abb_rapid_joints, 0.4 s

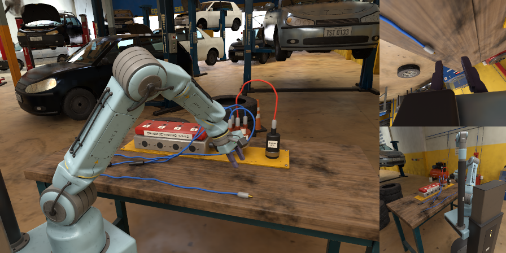R joints 64 32 54 111 -81 56 -73, 510 -265 104, 21 -39 -90, 97 -3 24, 33. Torso joints 482. Base. Camera -201 -666 529, 72 61 -33, 63 -78 -5
MoveAbsJ [64.4,32.3,54.1,111.3,-80.8,55.9,-72.9], vmax, fine, tool0;
g_MoveTo 33.2;
Set_torso [482.3];
Set_base [0.0,0.0,0.0];

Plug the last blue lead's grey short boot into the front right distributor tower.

MoveAbsJ [61.5,30.5,45.2,120.2,-99.8,52.6,-66.9], vmax, fine, tool0;
